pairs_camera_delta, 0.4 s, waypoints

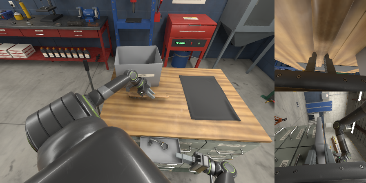R 194 313 578, -95 -21 22, -1 -69 -72, 20. L 101 26 779, 67 56 49, 10 -72 68, 19. Camera 1618, 0 -69 -73

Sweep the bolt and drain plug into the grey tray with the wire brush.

R: position x=+0 y=+0 z=-1 rotation rx=+0.2 ry=-0.3 rz=+0.3 grip=-19 | L: position x=+0 y=+0 z=-1 rotation rx=+0.1 ry=-0.1 rz=+0.0 grip=+30
